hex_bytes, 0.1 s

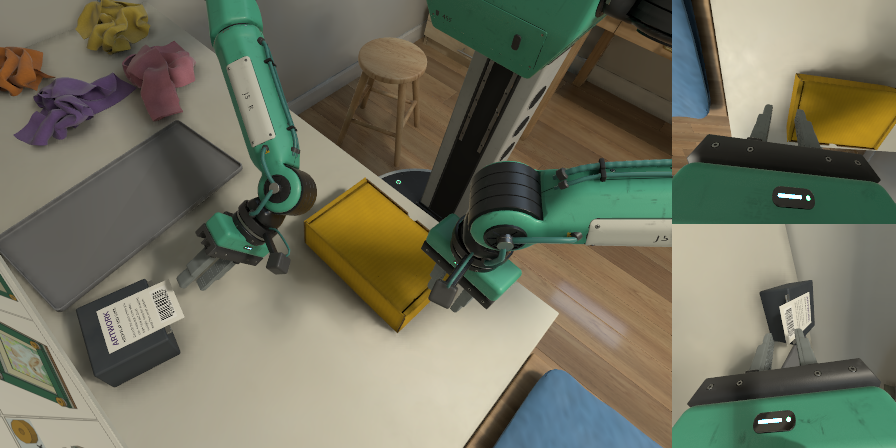R -192 607 292, -70 57 -43, -49 -82 -30, 32. L 187 547 252, -2 100 -1, -65 -1 76, 34. Base. Camera 710, 4 83 55, 100 -5 0

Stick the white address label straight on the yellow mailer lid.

7FB7FD7FE800800800B68800800800800800800B10800800800
